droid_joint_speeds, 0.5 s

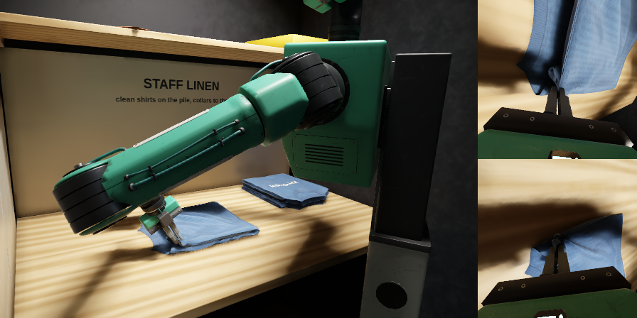R joints 74 -13 -114 29 -94 94 -100, 666 -17 48, -16 -49 -86, -50 -71 50, 4. L joints 56 41 -84 100 89 -65 21, 472 102 45, -26 -42 -87, -44 -75 50, 4. Torso joints 733. Base. Camera -87 849 493, 42 -88 -21, -90 -44 4

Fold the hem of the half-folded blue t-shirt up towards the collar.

[-0.01, -0.02, -0.01, -0.02, -0.02, -0.04, 0.02, 0.98, -0.02, 0.01, 0.01, -0.03, 0.04, 0.01, -0.07, 0.98, 0.000, 0.000, 0.000, 0.000]
